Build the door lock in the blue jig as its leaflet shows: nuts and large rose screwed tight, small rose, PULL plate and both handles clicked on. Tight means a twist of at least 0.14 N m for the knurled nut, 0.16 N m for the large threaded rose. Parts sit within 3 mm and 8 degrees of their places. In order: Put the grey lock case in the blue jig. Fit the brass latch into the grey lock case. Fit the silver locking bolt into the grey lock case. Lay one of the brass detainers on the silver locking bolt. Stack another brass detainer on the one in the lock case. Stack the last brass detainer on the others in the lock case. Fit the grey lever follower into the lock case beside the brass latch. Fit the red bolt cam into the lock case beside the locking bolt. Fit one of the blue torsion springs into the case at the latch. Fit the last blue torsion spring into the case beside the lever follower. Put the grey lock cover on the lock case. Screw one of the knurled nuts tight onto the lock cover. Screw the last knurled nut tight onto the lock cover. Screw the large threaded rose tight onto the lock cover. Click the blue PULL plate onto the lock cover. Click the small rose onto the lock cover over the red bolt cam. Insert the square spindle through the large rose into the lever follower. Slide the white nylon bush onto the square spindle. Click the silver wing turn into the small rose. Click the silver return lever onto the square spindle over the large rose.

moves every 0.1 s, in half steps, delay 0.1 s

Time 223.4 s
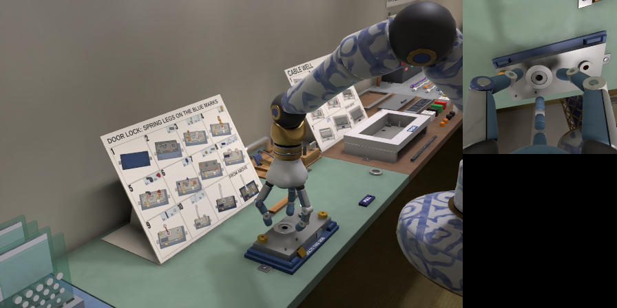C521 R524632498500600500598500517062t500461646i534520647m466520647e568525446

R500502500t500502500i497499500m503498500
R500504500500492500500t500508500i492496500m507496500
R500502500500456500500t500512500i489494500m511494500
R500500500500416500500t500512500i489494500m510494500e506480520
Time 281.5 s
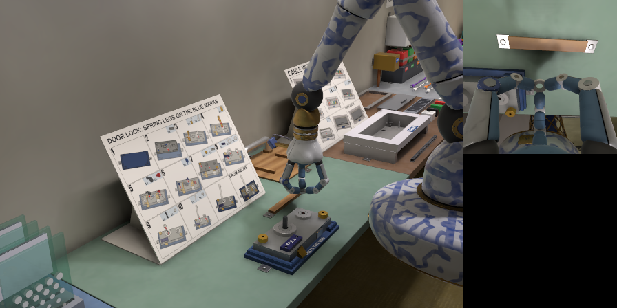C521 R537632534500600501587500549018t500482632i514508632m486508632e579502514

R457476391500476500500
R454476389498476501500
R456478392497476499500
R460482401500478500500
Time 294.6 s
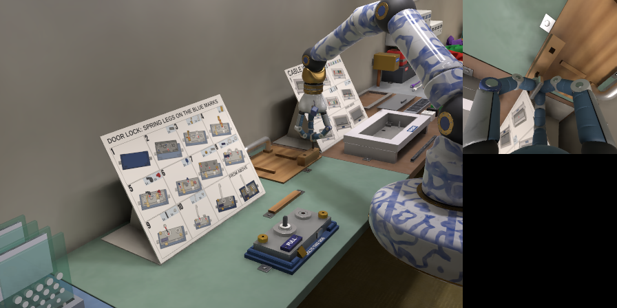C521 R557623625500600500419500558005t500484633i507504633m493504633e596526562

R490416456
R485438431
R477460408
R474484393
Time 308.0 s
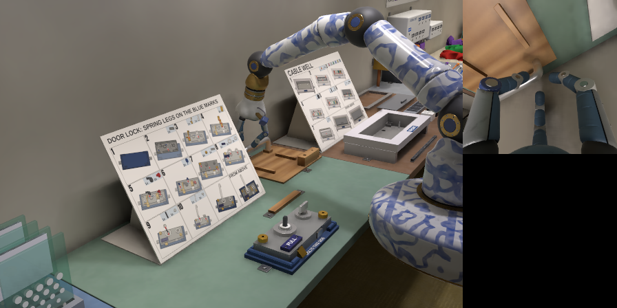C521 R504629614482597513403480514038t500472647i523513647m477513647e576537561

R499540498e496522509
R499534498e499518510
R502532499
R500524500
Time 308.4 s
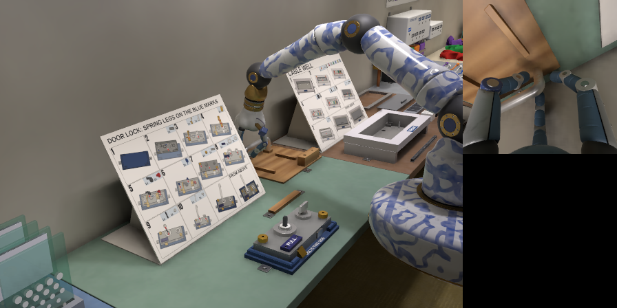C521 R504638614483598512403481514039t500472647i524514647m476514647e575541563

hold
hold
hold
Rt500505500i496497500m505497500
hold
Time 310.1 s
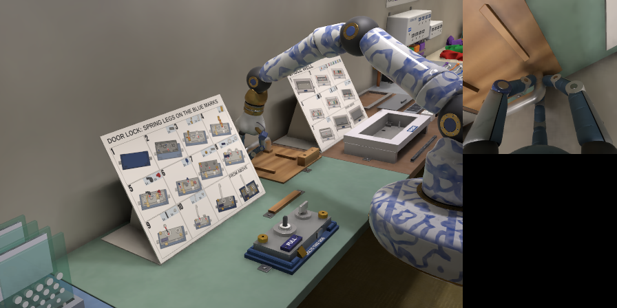C521 R504639613483598512403481514012t500486646i511507646m487507647e574542563

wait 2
R500470500t500520488i477486483m526485481
R501440497t500523486i474484480m529483478
R505420484t500525484i472483476m532482474
R511418462t500526484i472483476m534482473
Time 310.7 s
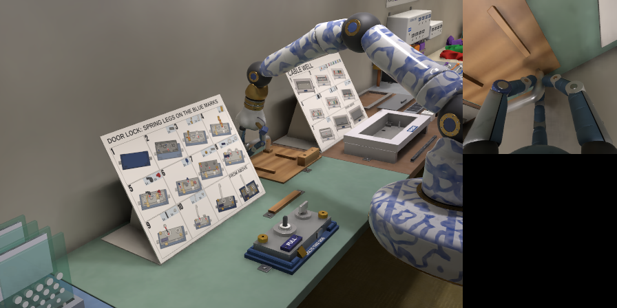C521 R505631613482598512403481514011t500486646i510506645m487507647e577536560

R527438431
R538466402t500526483
R542484384501496497500
R541492382501492497500
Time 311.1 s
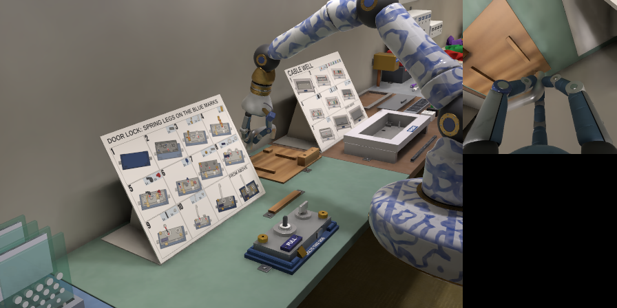C521 R512620593482597513403480513011t500486646i510506645m487507647e584518549

R537496378500482496500
R529496377501470493500
R522496377501456490500
R516496373501444490500e518472461
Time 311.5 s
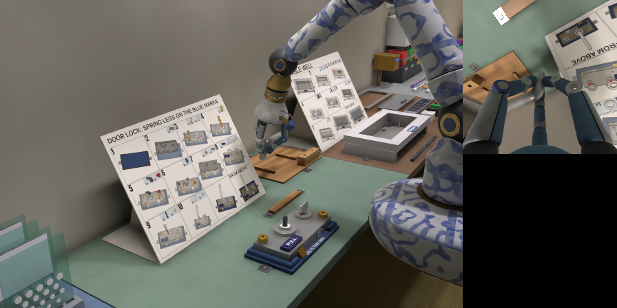C521 R519619570483598512402483496011t500486646i510506645m487507647e588507537

R510494372501434488500e515480469
R507492374502428487500i473482477m533481472e510484472
R505494375501424490500e505486475
R504494373501420493500e501490477
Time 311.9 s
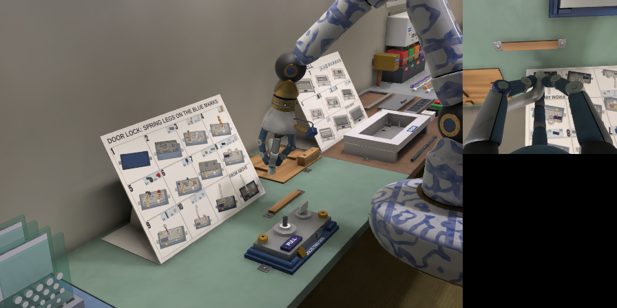C521 R521618543486599506414491449011t500486646i510506645m487507647e591502530

R504494373501420493500e497494481
R504492373501422493500
R504492373500422496500
R503496383499426498500t499526483i473483478
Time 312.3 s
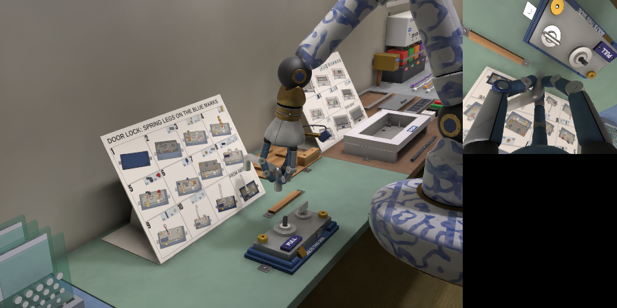C521 R523617512489599499463495407011t500486646i510506645m487507647e590501525

R503508412499444498500
R502516444497466499500
R500512475497484499500
R501504493
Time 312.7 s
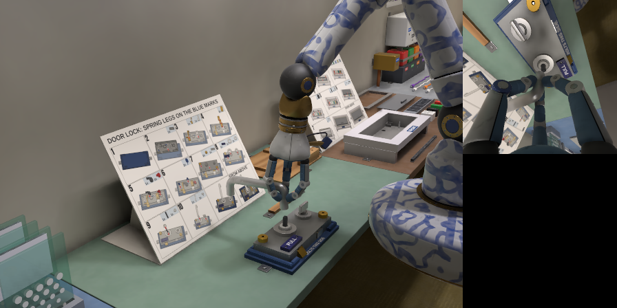C521 R524619499491600496490495401011t500486646i510506645m487507647e585503526

hold
hold
R504500498506506506500
R504502495511510512500
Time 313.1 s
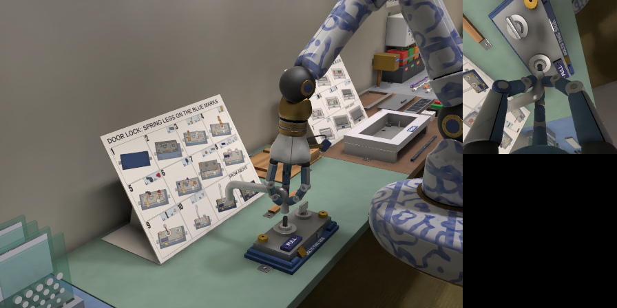C521 R524619499491600496491495401011t500486646i510506645m487507647e585502524

hold
R502498499
hold
hold
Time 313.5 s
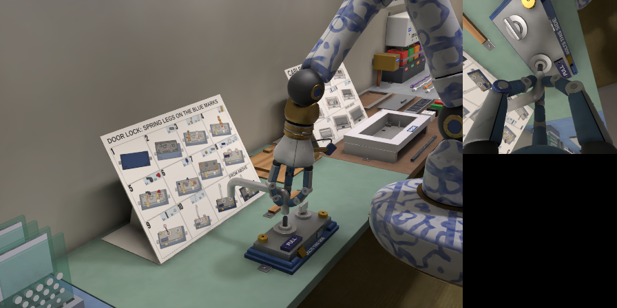C521 R524620499487599500487499401011t500486646i510506645m487507647e586501521

R501500497503500501500
R502502499
R502504499
R500506500t499526483i474483479
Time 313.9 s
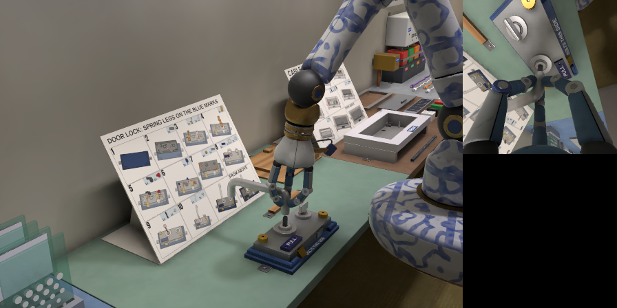C521 R525620498487599501487500401011t500486646i510506645m487507647e586501520

R500510500
R500512500
R501508502
Rt499526483
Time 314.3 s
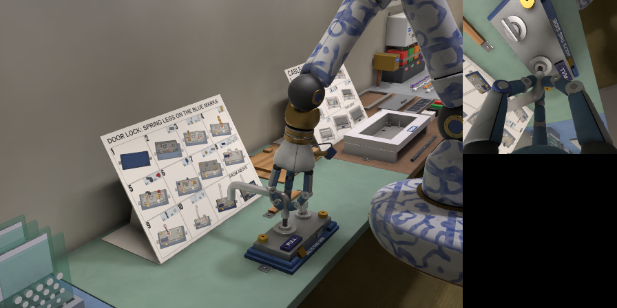C521 R525623498487599501487499401011t500486646i510506645m487507647e584502521

Rt499526483
Rt499526483m533480471
R500500500501502502500t499526483
R502506499501504502500t499526483
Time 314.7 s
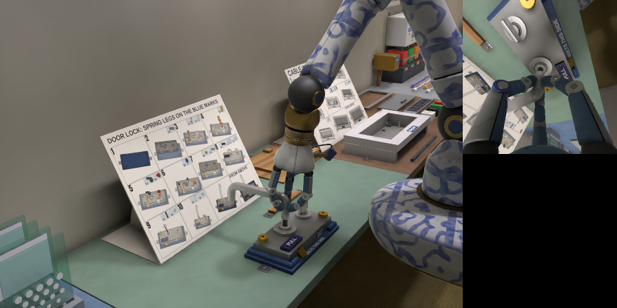C521 R525623498486599501487500401011t500486646i510506645m487507647e584502520

R502514499500506500500t499526483i474484480
R500518500500506500500t499526483
R500516500500506500500t499526483
R502508499t498526483
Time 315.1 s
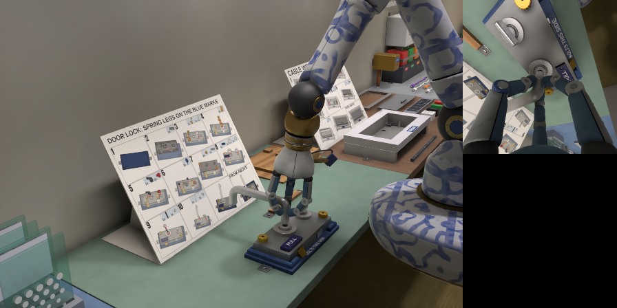C521 R525627498487599502482499402011t500486646i510506645m487507647e581503520

Rt498526483
Rt498526483
Rt498526483
Rt498526483
Rt498526483
Rt498526483
Rt498526483
Rt498526483m534480471
Rt498526483i475484481
Rt498526483
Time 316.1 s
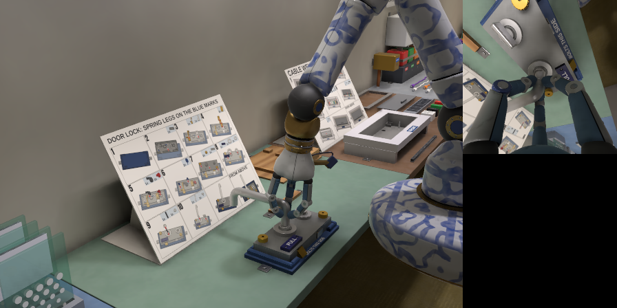C521 R525627498487599502482499402011t500486646i510506645m488507647e581503520

Rt498527483
Rt498527483
R500500500t498527483
R500506500t498527483
R500512500t498527483
R500516500t498526482m534480470
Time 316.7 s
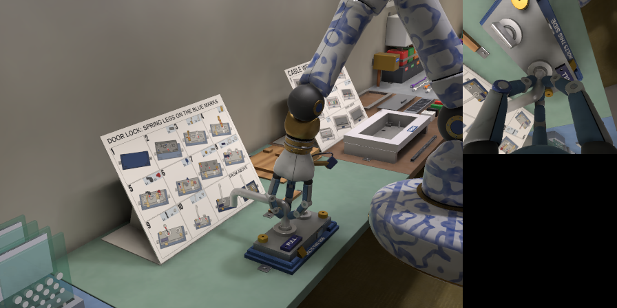C521 R525627498486599502482499402011t500486646i510506645m488507647e580503520

R500520500t498526482m533480471
Rt500525484i471483476m533482473
R501518502
R501518502
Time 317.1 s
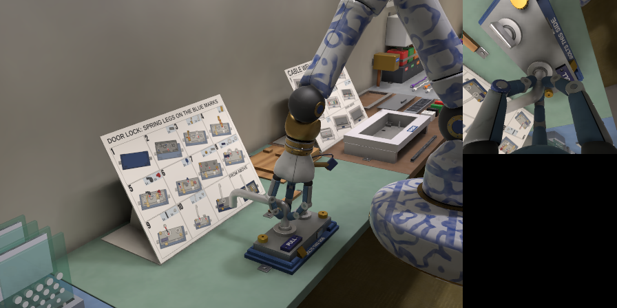C521 R525628498486599502482499402010t500486645i509506644m487507646e580503520

hold
R501516502
R501506502
R501494502
R501494502
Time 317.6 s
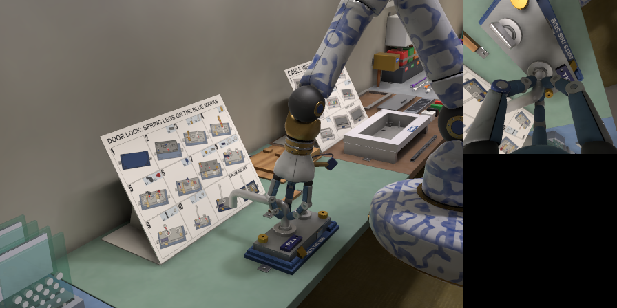C521 R525628498487599502482499402011t500486645i509506645m487507646e580503520

R501494502
hold
hold
R500496500
R500498500
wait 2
Rt500514493i484491490m518490489
Rt500499500i499500500m501500500
R500500500i501500500m499500500
Rt500499500i501500500m499501500
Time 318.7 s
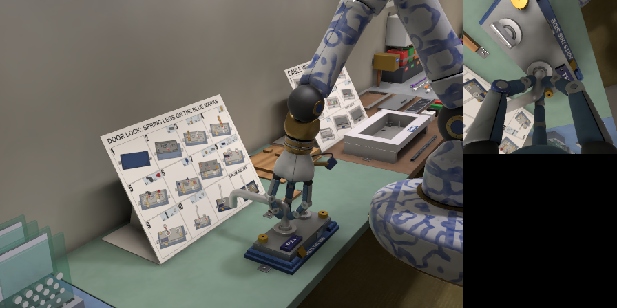C521 R525628498486599502482499402016t500483646i512507645m485508647e580503520

Rt500499499i501501499m499501499
Rt500498499i501501499m499501499
Rt500491500i509506500m492505499
Rt500489501i513507502m491505500
Rt500493501i510505502m493504500
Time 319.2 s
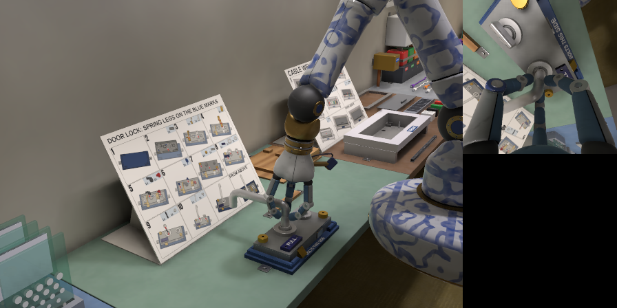C521 R525628498486599502482499402031t500475646i519511645m480511646e580503520

Ri505502501
hold
hold
R501476502t500494500i505503500m495503500
R500452500t500489500i510506500m490506500
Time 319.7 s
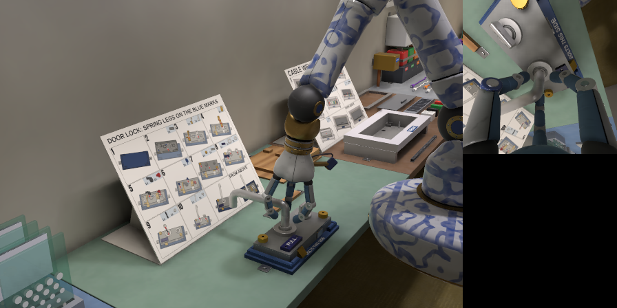C521 R525627498487599502482499402039t500472647i524513646m476513646e582502520

R502440499t500484500i514508500m486508500
R502436499t500483500i516509500m484509500
R503430496500500496500t500483500i516509500m484510500
R508424493498500492500t500486500i514508500m487508500e545482483
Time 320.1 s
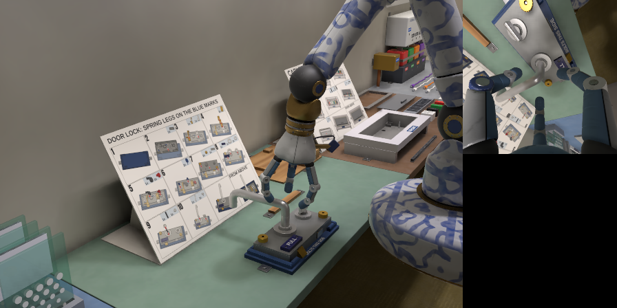C521 R525614498486599502482500402075t500454647i539522647m461522647e593497516

R514422488497500486500t500491500
R519422485496500484500
R517432486497498486500m498501500
R513450491498498488500
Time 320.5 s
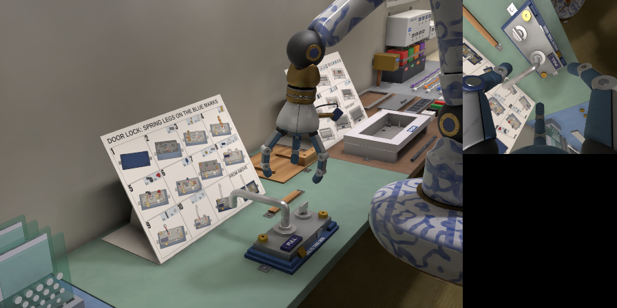C521 R529597496495600501481500402099t500442647i550529647m451528647e601494509

R506474494498500492500
hold
R502498499
hold
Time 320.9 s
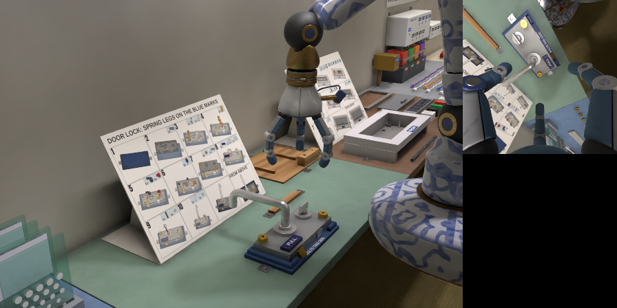C521 R530592495500600500482500402100t500442647i550529647m450529647e602494508

hold
hold
hold
hold
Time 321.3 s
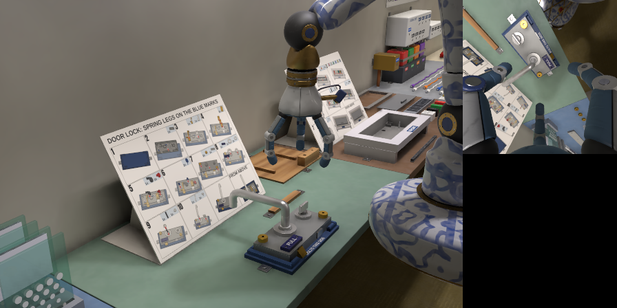C521 R530592495500600500482500402100t500442647i550529647m450529647e602494508

hold
hold
hold
hold
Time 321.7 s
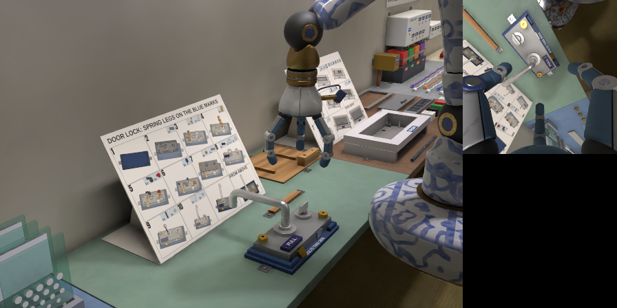C521 R530592495500600500482500402100t500442647i550529647m450529647e602494508

done
